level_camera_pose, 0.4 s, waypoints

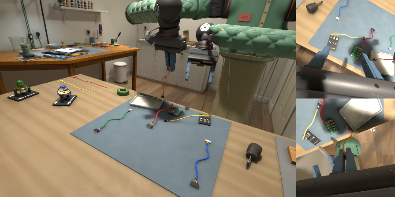R 100 162 638, 18 97 18, -74 2 67, 5. L 212 197 622, -18 77 -61, -96 -2 27, 77. Camera 338, 3 43 90, 100 -6 0
R525541410518597518426502567005 L553549405482577439404498527077

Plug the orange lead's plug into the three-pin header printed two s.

R525541410518597518426501567000 L557554400499595469400499501077
